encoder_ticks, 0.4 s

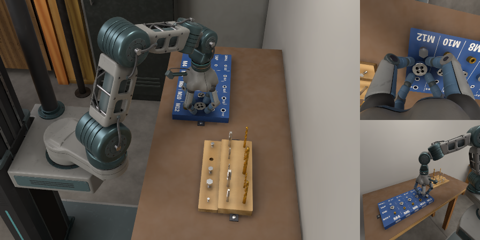R joints 28 -78 15 105 0 59 -5, 443 207 42, 0 0 -100, 57 82 0, 42, tips 0 -31 158, 31 0 158, 0 30 158, -31 0 158. Torso joints 545. Base. Camera 510 -789 980, -9 70 -71, 99 12 -2
2363,1162,2224,3246,2045,2722,1990,42,0,-31,158,31,0,158,0,30,158,-31,0,158,545,0,0,2048

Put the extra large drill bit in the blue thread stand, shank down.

2362,1184,2184,3216,2044,2793,1976,26,0,-21,158,25,0,158,0,24,158,-21,0,158,545,0,0,2048
